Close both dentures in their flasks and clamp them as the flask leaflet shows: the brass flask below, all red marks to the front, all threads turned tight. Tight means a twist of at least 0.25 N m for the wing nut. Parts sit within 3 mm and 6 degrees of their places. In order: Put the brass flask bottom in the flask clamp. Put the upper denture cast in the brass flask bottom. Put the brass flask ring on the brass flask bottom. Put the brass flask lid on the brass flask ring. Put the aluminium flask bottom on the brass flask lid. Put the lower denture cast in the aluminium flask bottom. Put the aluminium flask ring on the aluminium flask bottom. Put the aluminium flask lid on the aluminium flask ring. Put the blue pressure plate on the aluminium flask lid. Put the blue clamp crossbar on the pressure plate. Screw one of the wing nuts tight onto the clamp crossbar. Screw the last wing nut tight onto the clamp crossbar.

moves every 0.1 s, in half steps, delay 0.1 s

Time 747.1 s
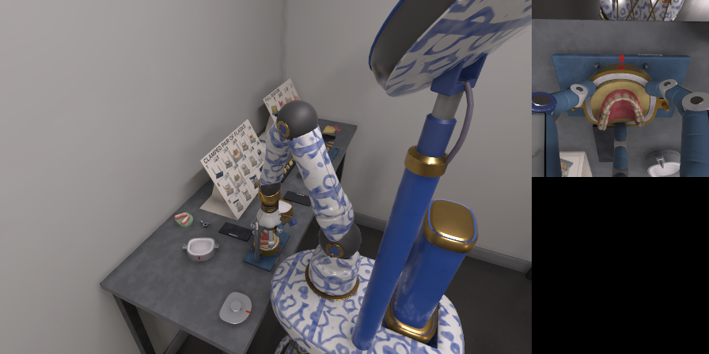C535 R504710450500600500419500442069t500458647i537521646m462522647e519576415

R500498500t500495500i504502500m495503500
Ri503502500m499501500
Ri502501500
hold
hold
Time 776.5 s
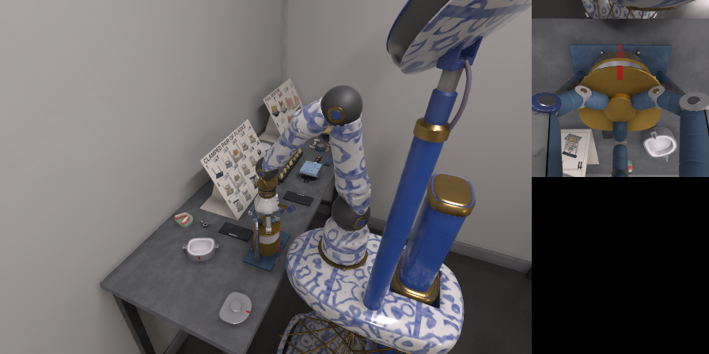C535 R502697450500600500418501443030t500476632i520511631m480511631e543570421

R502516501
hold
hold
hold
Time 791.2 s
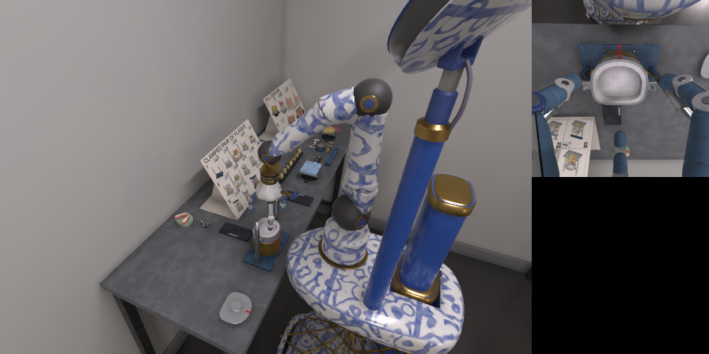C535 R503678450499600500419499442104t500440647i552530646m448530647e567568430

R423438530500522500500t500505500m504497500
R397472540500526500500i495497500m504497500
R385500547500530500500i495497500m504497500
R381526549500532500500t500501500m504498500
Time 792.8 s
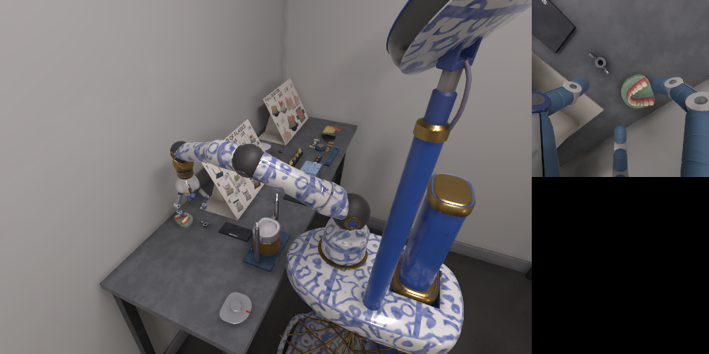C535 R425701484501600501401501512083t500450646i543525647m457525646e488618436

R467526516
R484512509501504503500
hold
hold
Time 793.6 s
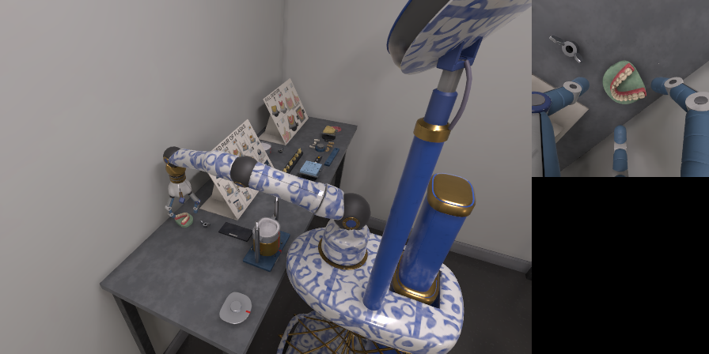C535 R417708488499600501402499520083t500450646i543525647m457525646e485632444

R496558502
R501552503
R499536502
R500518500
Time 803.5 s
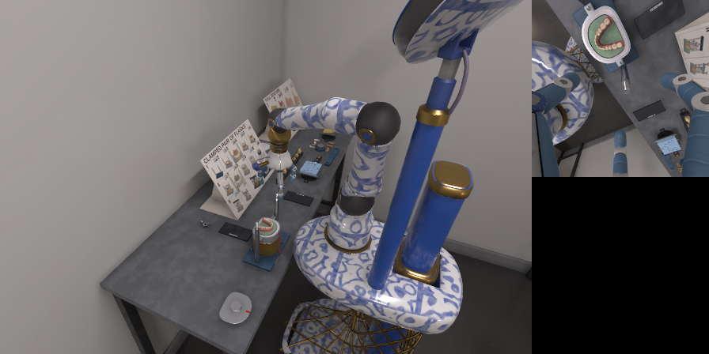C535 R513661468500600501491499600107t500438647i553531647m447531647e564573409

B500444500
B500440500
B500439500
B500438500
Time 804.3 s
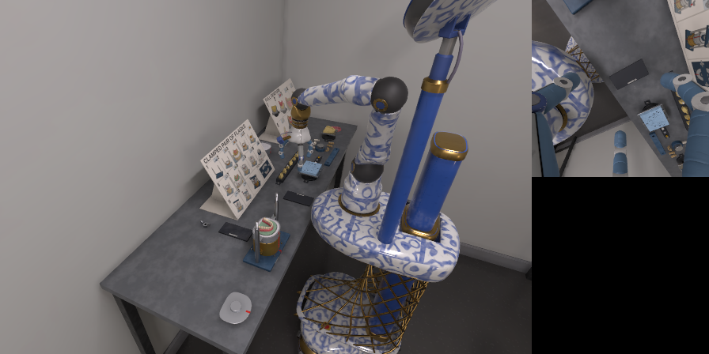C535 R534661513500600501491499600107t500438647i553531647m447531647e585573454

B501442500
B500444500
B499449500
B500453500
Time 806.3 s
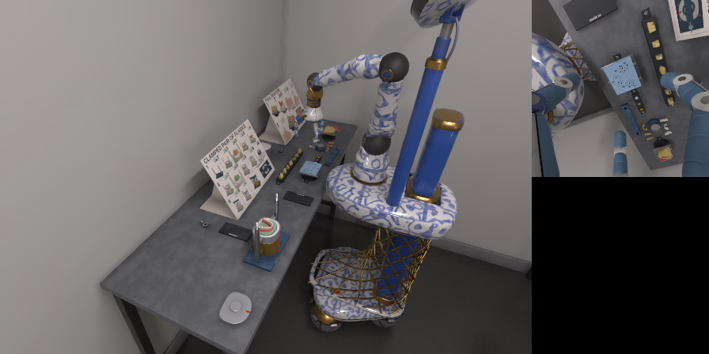C535 R551664564501600501476499597107t500438647i553531647m447531647e604570511

R435534579501436503500e522518735
R430538580502434504500
R425544587502428501500
R426546592502426501500
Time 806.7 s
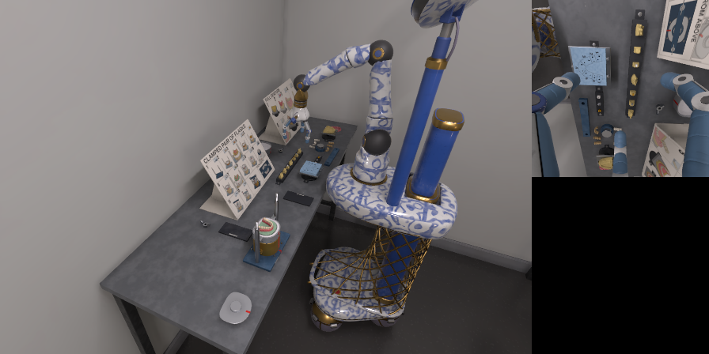C535 R538671580500600500435500576107t500438647i553531647m447531647e607572558

R427548595502424501500
R427548595503422502500
R426548597503422502500e441590581
R427546595503424499500
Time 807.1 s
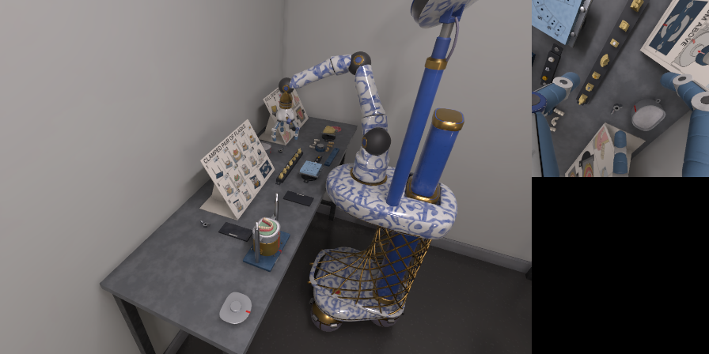C535 R522681600500600499405500531107t500438647i553531647m447531647e597590585

R427546595503424499500
R427546595503424502500
R431546593503426502500
R441546578504436501500
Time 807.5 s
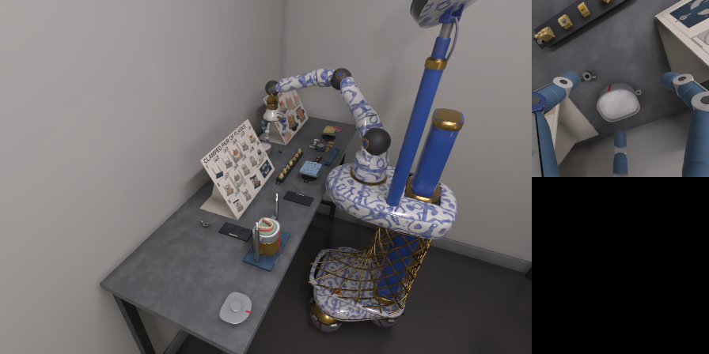C535 R507691619500600499403500478107t500438647i553531647m447531647e583611597

R455550559504450501500
R471544536504468501500
R485538519503484502500
R494524505
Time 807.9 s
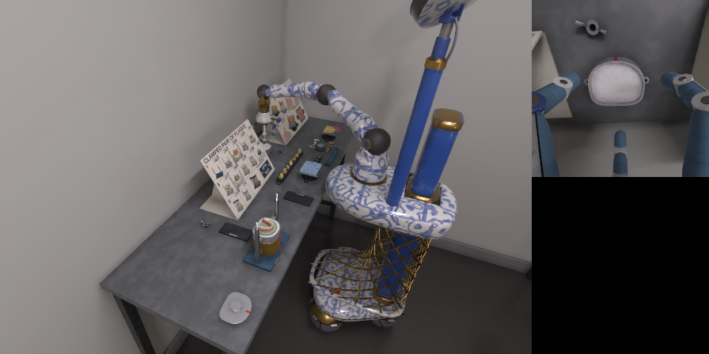C535 R498701632501600499417500444107t500438647i553531647m447531647e571628598

R500510500
hold
hold
hold
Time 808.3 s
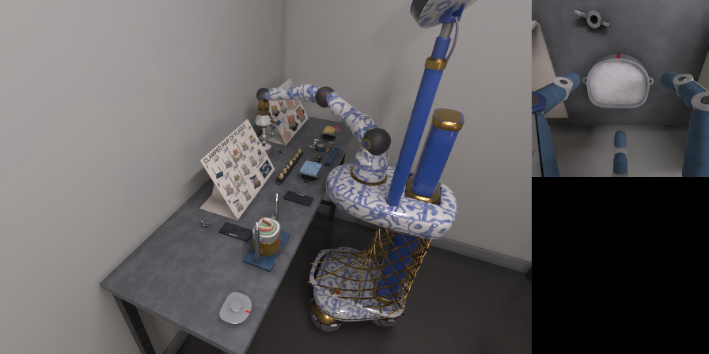C535 R497704633500600500418500442107t500438647i553531647m447531647e570630599

R503518502
R507540505498502499500
R507558505
R503562502
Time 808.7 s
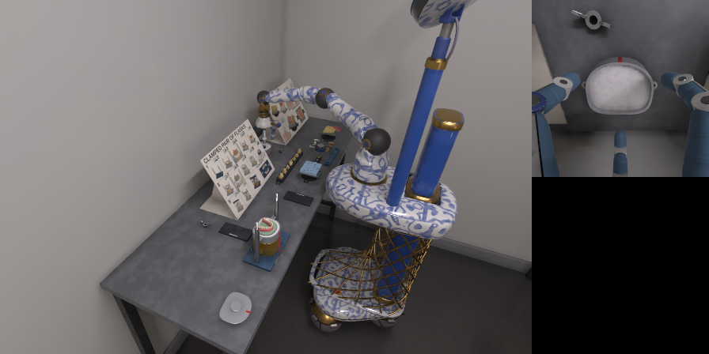C535 R498709633500600499418500443107t500438647i553531647m447531647e571632599

R502552501
R500538500
R500520500
hold
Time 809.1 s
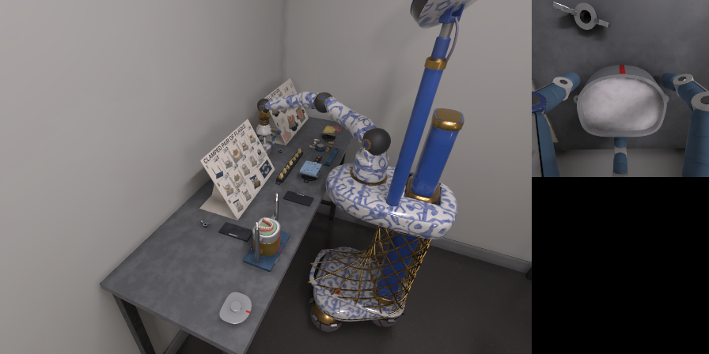C535 R498719634500600499418500443107t500438647i553531647m447531647e570638600

hold
Rt500503500i498499500m502499500
Rt500509500i494496500m507496500
Rt500512500i491494500m510494500
Ri490494500m510495500
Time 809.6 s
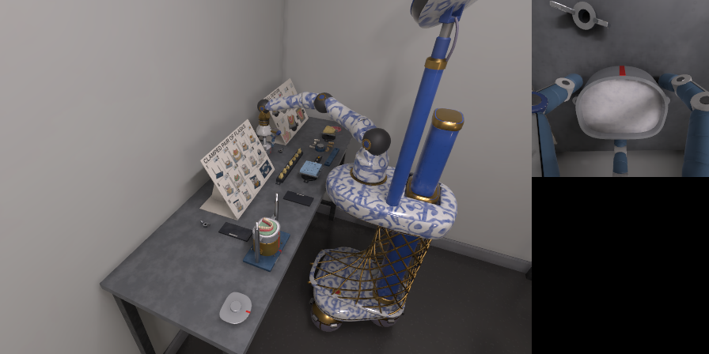C535 R498719634500600500418500443098t500444647i550529647m451528647e570638601

Rt500495500i500500499m501500500
Rt500505500i487493499m513492499
Rt500517498i474485496m526485495
Rt500527496i463480491m536479490
Rm536481490
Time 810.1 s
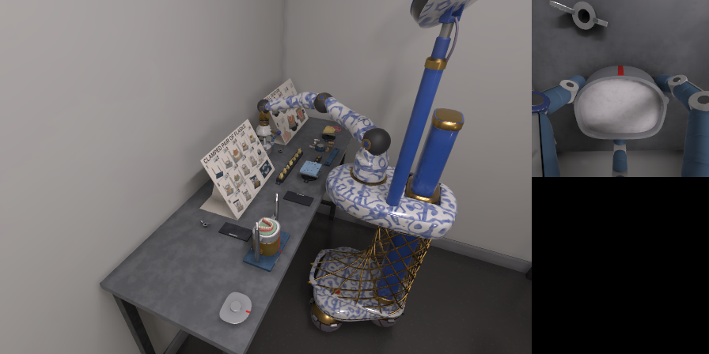C535 R498720634500600500418500443091t500446647i547526647m454526646e570638601

Ri465482491
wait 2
R500478500
R501454498
R507416490
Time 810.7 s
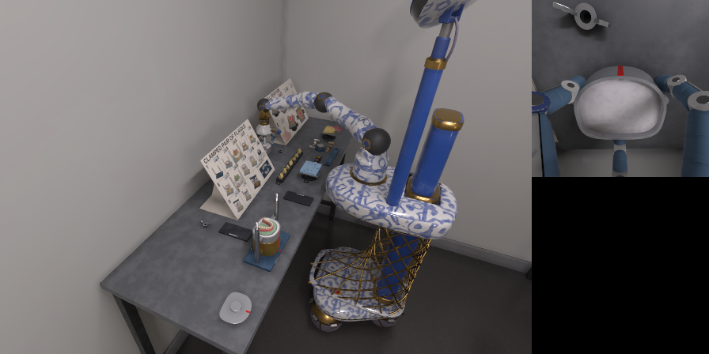C535 R498717634500600499418500443090t500446647i547525647m454526646e570638601

R514388476e526422494
R530380457e545402492
R544394436
R558416416
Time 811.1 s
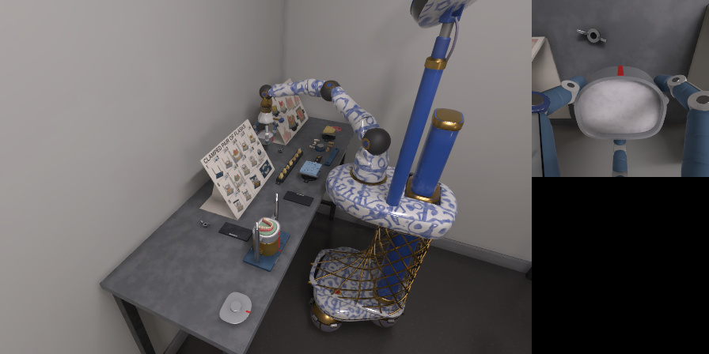C535 R502696627500600500418500443090t500446647i547525647m454526646e576623600

R568438401
R572456392
R575464389498498499500i465483491
R570470385
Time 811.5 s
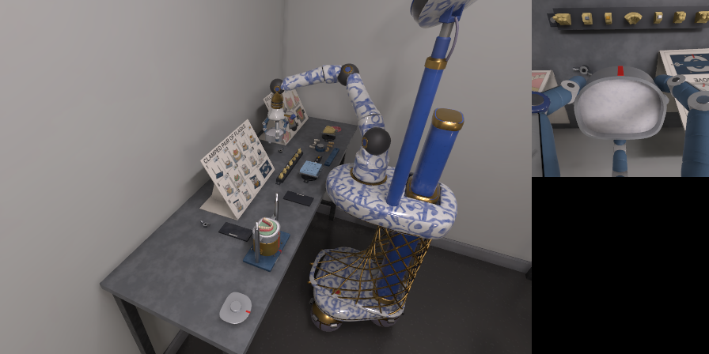C535 R516684607500600501418500443090t500446647i547525647m454526646e592603596

R565472382
R555472378e541436441
R547470372
R534470370
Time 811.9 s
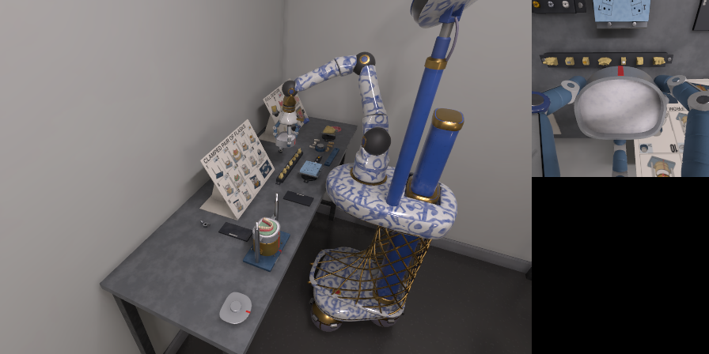C535 R528678583499600501418500443090t500446647i547526647m454526646e604589585

R523470368
R512470367
R504470364
R494472365i464484491
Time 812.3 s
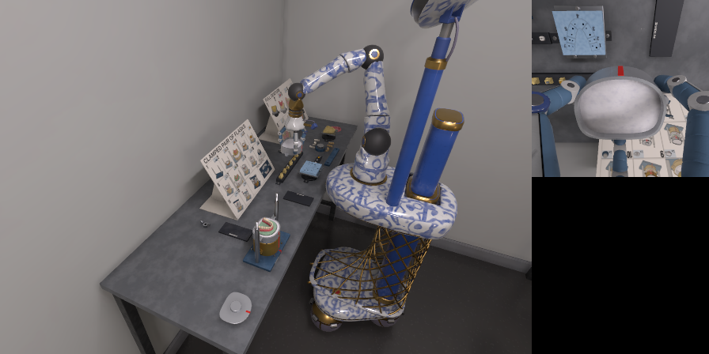C535 R532672556500600501418500443090t500446647i547526647m454526646e606579572

R486472366498498499500
R481472365
R482472364
R483472367e451494454
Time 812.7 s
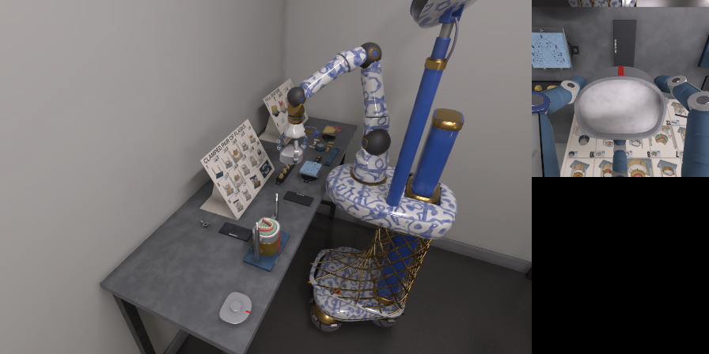C535 R529667529500600502418501442090t500446647i546526647m454526646e600574559

R482470368
R482472378
R485478395
R491484425m537482490
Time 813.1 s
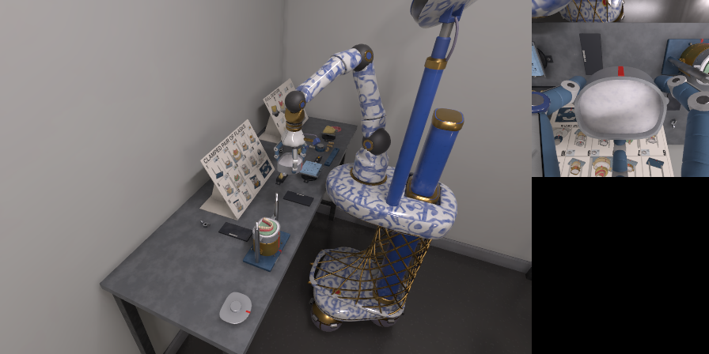C535 R526662503501600502418501442090t500446647i546526647m454526646e589574550

R493490454
R498494479
hold
R500498500
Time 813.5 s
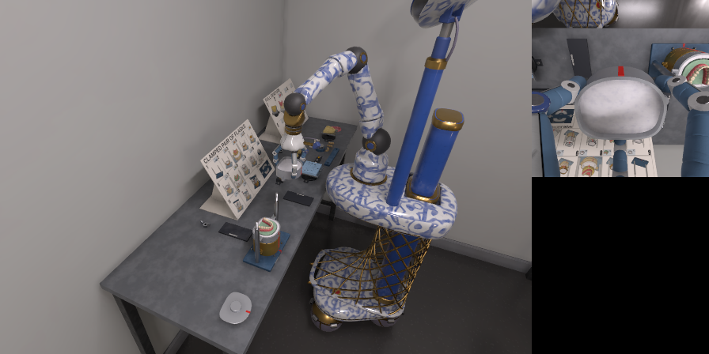C535 R525660494500600501418501442090t500447647i547526647m454526646e583575546

hold
hold
B500505500
B500513500
B500522500
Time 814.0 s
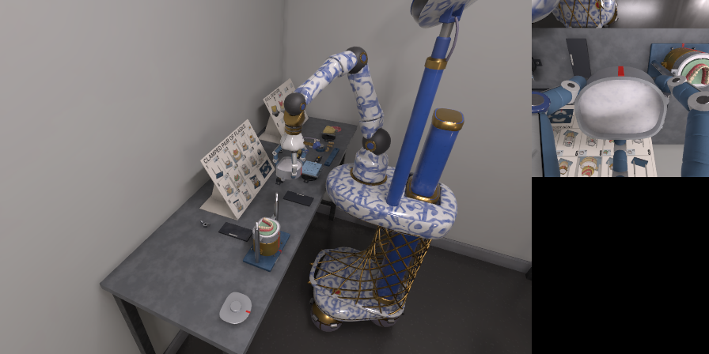C535 R524660494500600501418500442090t500447647i547526647m454526646e582575546

B500530500
B500537500
B500543500
B499547501
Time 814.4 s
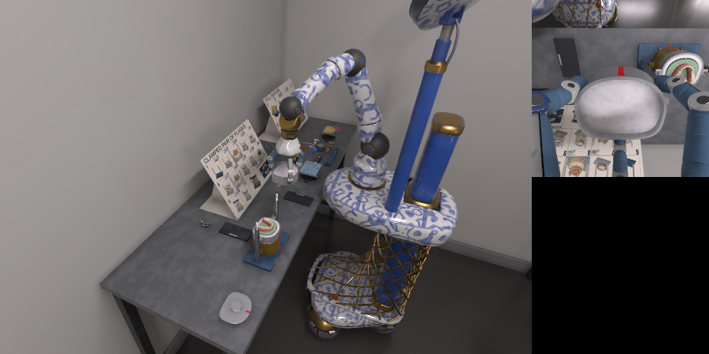C535 R520660484500600501418500442090t500447647i547526647m454526646e578575535

B499548501
B500547500
B500545500
B500540500
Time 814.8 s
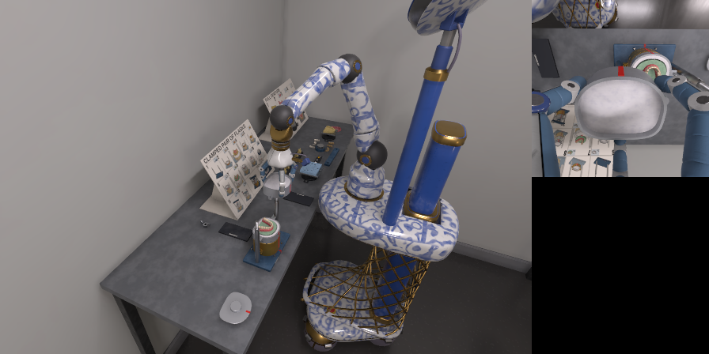C535 R511660465500600501418501442090t500447647i547526647m454526646e569575517

B500534500
B500526500
B500518500
Ri464485491m537482490 B500509500
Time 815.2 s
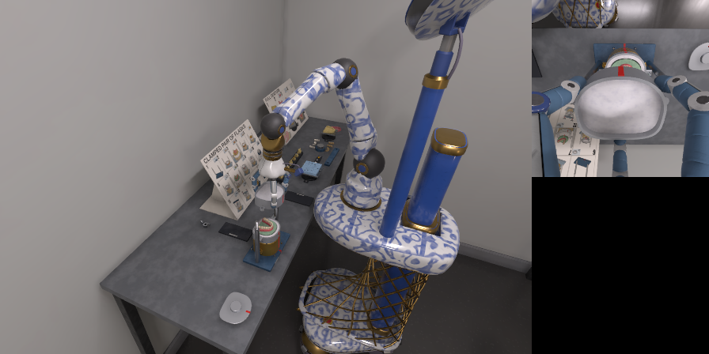C535 R505660452500600501418501442090t500447647i547526647m454526646e563575504

hold
hold
hold
hold
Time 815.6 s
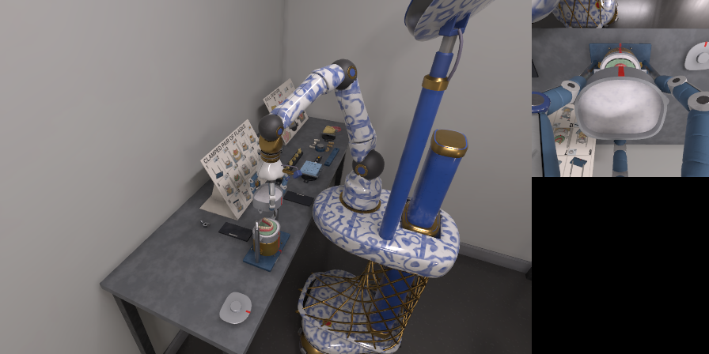C535 R504660450500600501418501442090t500447647i546526647m454526646e562575502

hold
hold
R498514503
R495534507
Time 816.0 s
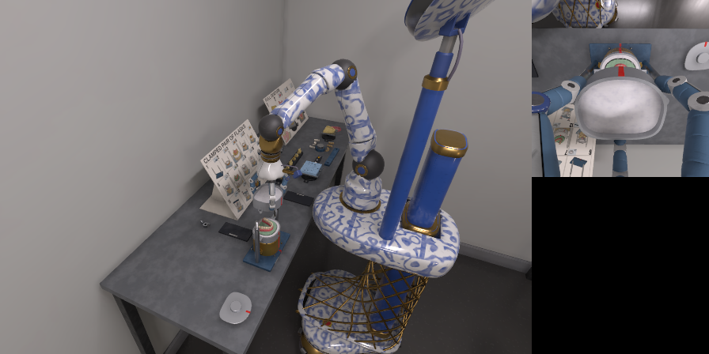C535 R504660450500600501418500442090t500447647i546526647m454526646e562575502

R495564507e448536544
R498586506e409576583
R499590504498498499500m537483490e383622606
R496568502497500501500e400626591
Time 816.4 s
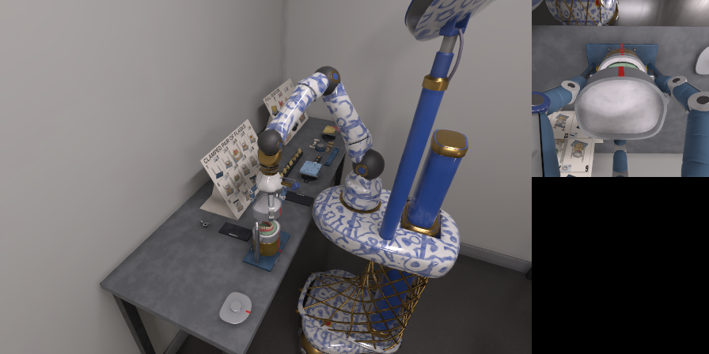C535 R504675451501600501419501442090t500447647i546527647m454526646e552583510

R496534499498502503500e447576548
hold
hold
hold
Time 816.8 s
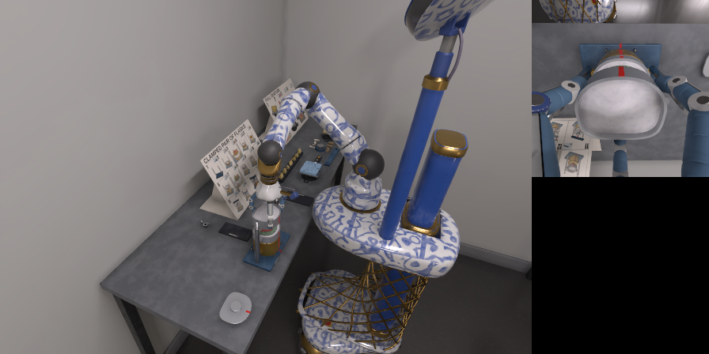C535 R503682451499600500419500442090t500447647i546527647m454526646e538600522

hold
R500502500e495510507
R500506500498500499500e490520510
R502508501e494512505
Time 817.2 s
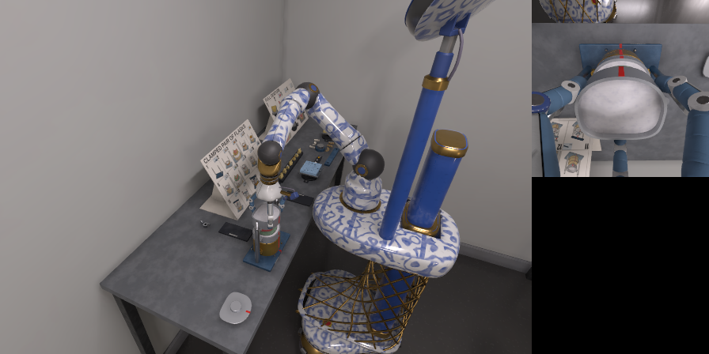C535 R503683451500600500419500442090t500447647i546527647m454526646e538600523

R502508501
hold
hold
R502498501
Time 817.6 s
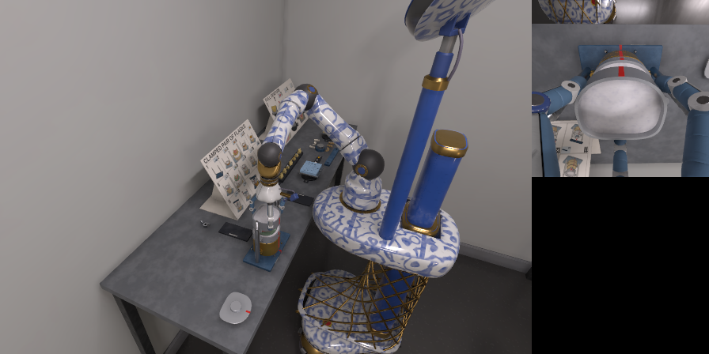C535 R503684451500600499419500442090t500447647i546527647m454526646e537602523

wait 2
Rt499523496
hold
R501498503 B500500502
R499498509500502500500 B500500505
R497498515500504500500 B500500509
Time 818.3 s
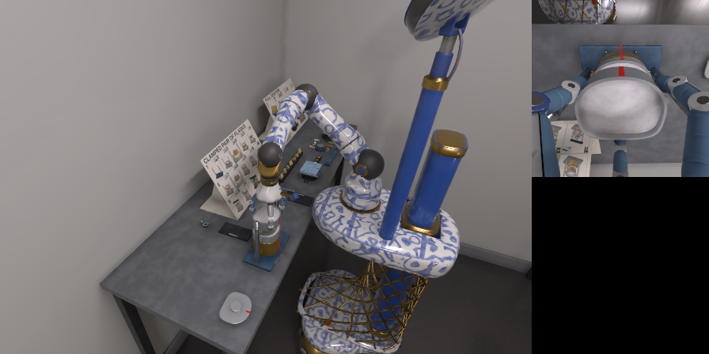C535 R504684451500600499419500442090t500447647i547527647m454527646e537602523

R495498518500504500500 B500500513
R494500523500506500500 B500500516
R493500527500508500500 B500500519
R493498532500508500500 B500500521
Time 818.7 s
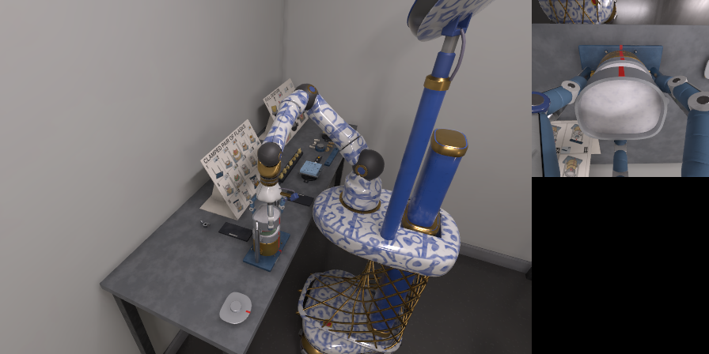C535 R503684451500600499419500442090t500447647i547527647m454527646e537602523

R492498534500508500500 B500500522
R491498534502510501500 B500500522
R492498532502510501500 B500500522
R493498530500508500500 B500500522
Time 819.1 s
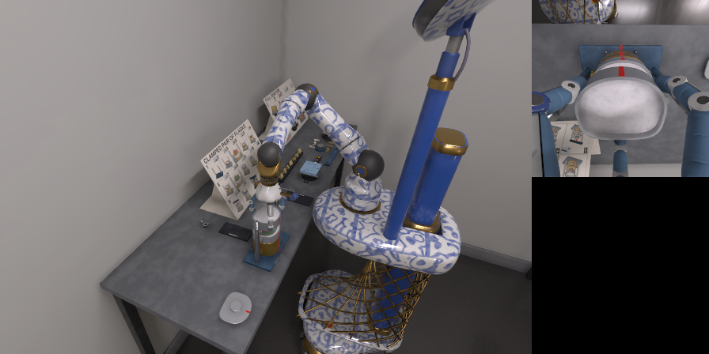C535 R503684452500600499419500442090t500447647i547527647m454527646e538602523

R495498527500506500500 B500500520
R494498524500506500500 B500500517
R495498520500506500500 B500500513
R496498513 B500500510
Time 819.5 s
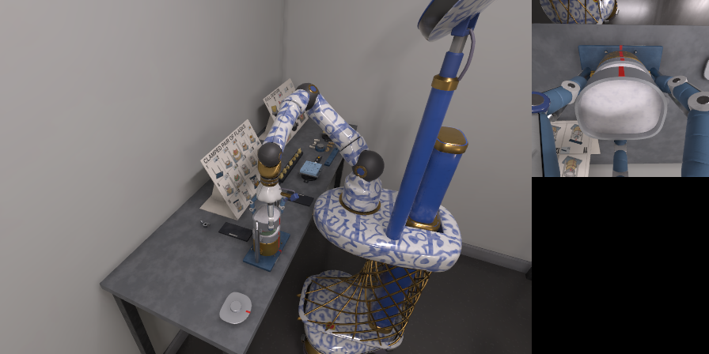C535 R504684451500600499419499441090t500447647i547527647m454527646e538601523

R499498507501502501500 B500500506
R499498504
Rt499522497m538484490
hold
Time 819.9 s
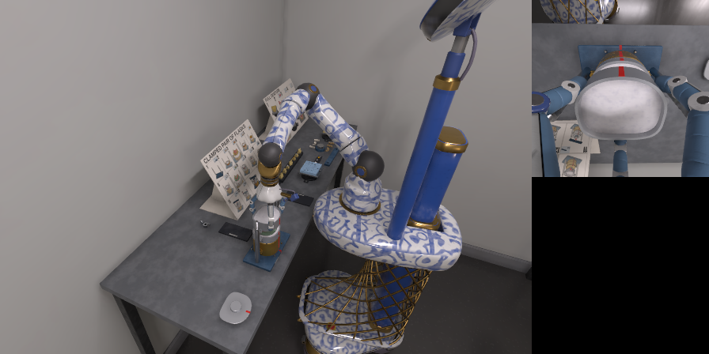C535 R504684451500600499419499441090t500447647i547527647m454527646e538601522

hold
hold
R501502499
R501506496501500499500
R501508496
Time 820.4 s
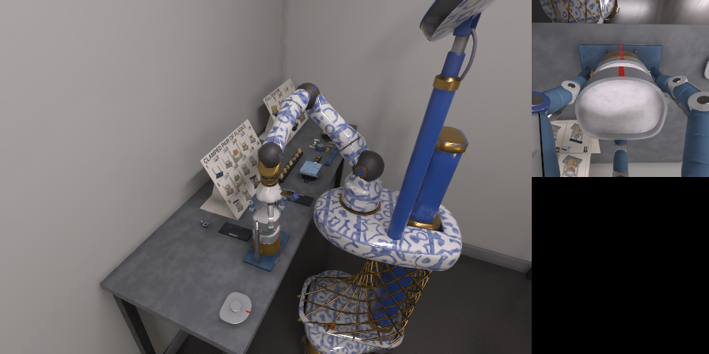C535 R504684451500600500419499441090t500447647i547527647m454527646e538601522

R500508497
R500510500
R501510501
R500510500
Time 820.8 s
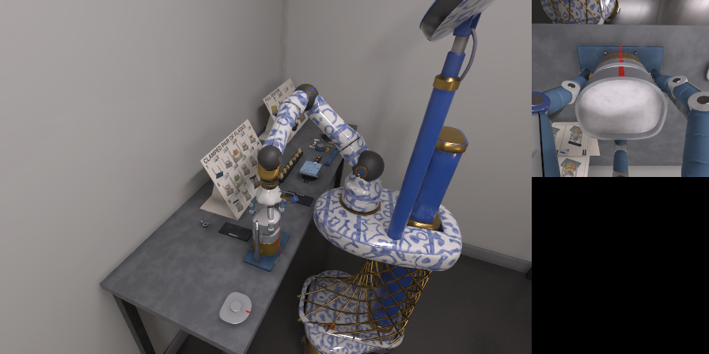C535 R504687451500600500419500441090t500447647i547527647m454527646e537602521

R500508500
R500508500t499522497i463486490m537483490
R501510501
R501510501
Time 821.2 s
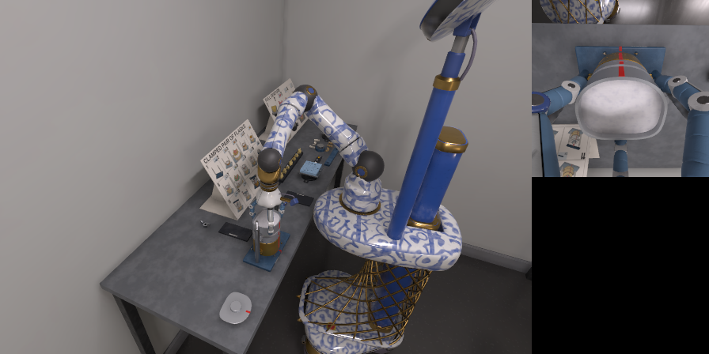C535 R504689451500600500419500441090t500447647i547527647m454527646e536602521

R500508500
R500508500
R500510500
R500510500
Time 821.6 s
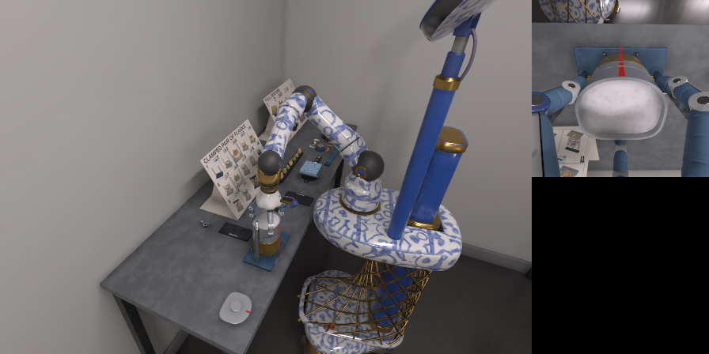C535 R504691451500600500419500441090t500447647i546527647m454527646e535603521

R500508500
R500508500
R500498500
hold
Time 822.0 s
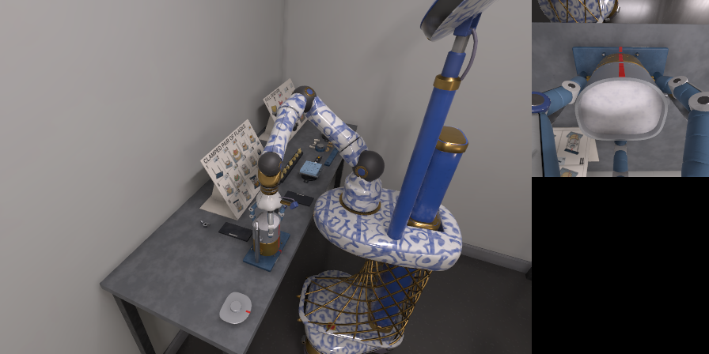C535 R504692451500600500419500441090t500448647i546527646m454527646e535603521

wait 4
Rt499513499i478491497m524490497
Rt500502500i496498500m504498500
Rt500499500i501500500m499500500
Rt500499500i501501500m499501500
Rt500498500i501501500m499501500
R500498500t500498500i501501500m499501500
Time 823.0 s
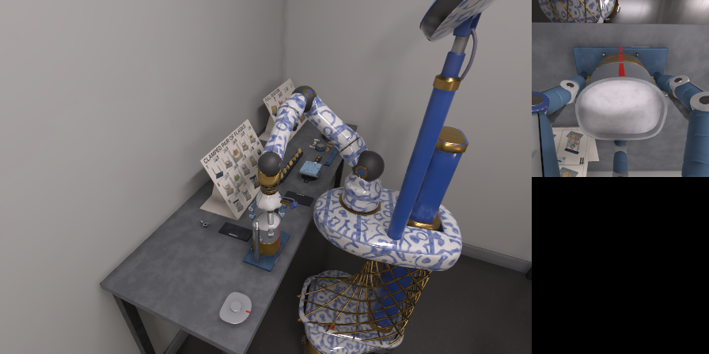C535 R504692451500600500419500441095t500445647i549528646m452528646e535603521

R500486500t500495500i504502500m496502500
R501468501i503502500
R501438501i502501500m498501500
R500412500t500505500i497498500m503498500
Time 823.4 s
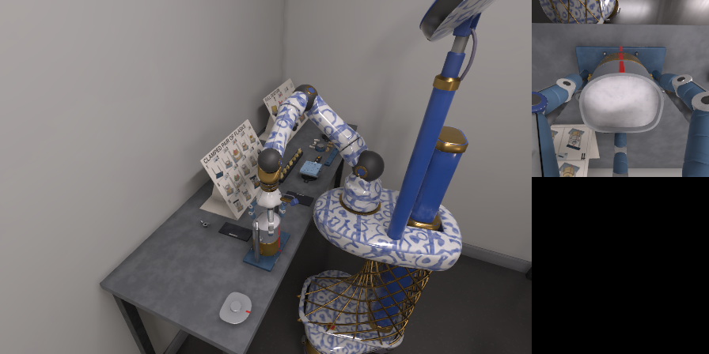C535 R504687451500600500419500441103t500441647i552530646m448530646e536602521

R500398500t500511500i491495500m509495500e530470501
R500394500t500513500i489494500m511494500e528472500
R501406501i489494500m511494500e524476496
R503422500i489494495m510494495e520480494
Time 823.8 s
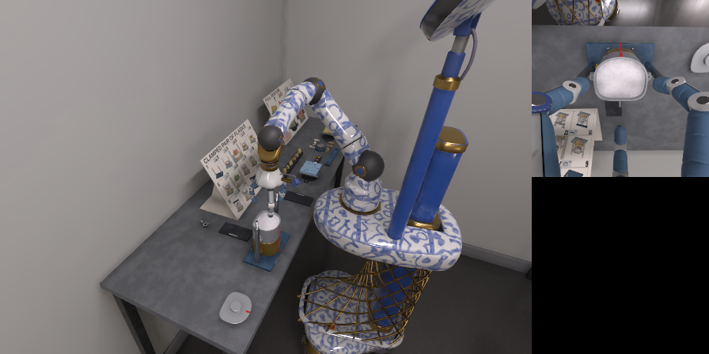C535 R504667451500600500419500441083t500452647i543525646m457525646e543596522

R501446499t500503499i490494491m510494491e511486494
R500468500t500508493i489494487m511494487e507492496
R500484500t500511489i496498494m504497494e503496497
Rt500511488i497498495m504498495
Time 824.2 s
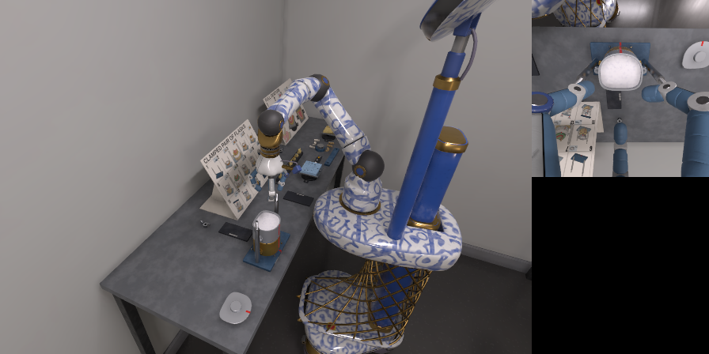C535 R504657451500600500419500441057t500459643i529517636m470517636e546592521

Rt500510496i494496497m506496497
Rt500498503i499499498m502499498
Rt500499500i500500499m500500499
Rt500499496
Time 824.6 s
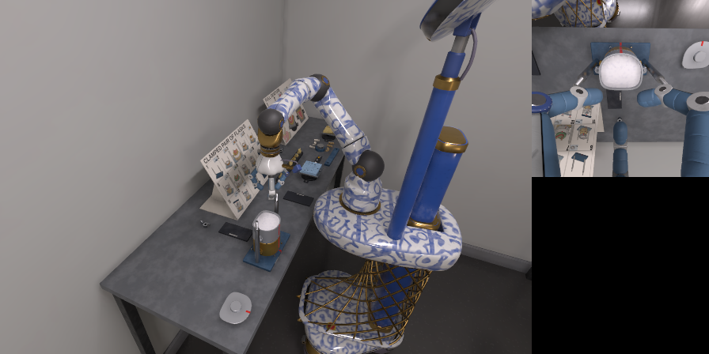C535 R504656451500600500419500441046t500467638i526515633m474515633e546592520

R499498501t500505496i495497497m504498497
R496488504500502503500t500507499i489493494m511494494
R496470510501504507500t500499500i501501500m499501500
R494450517503504511500t500498499i505503502e537470497
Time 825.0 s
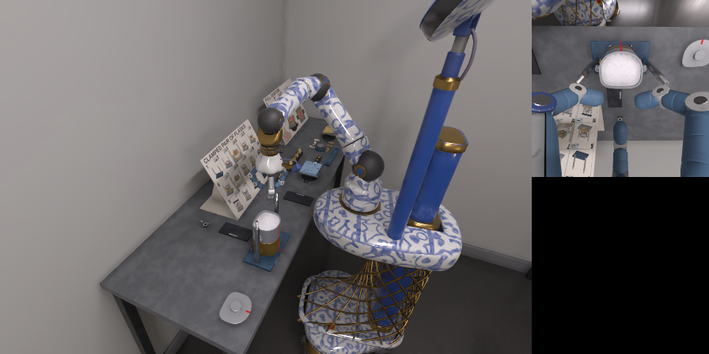C535 R503655452499600500418499442035t500471634i521512629m479512629e546592521

R494430520506504514500e552460490
R497412523507504518500t500499499e564450481
R504400521511504520500e576446471
R513392516514506523500e586442456
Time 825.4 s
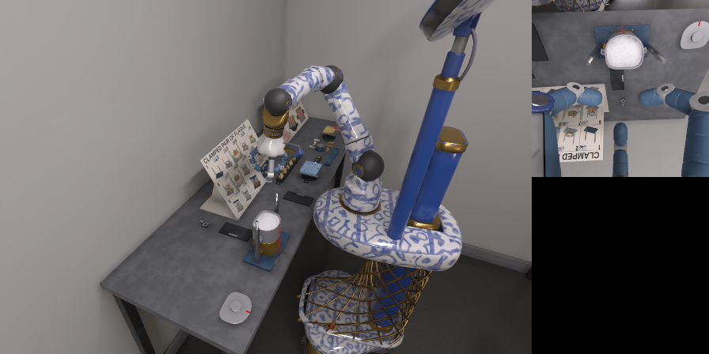C535 R502639456488599504417492445047t500468633i527516632m473516632e556584519

R523390506518504521500e590442440
R531394491523502520500e590444421
R537408474528500517500e585452401
R539426455533498513500e575462380
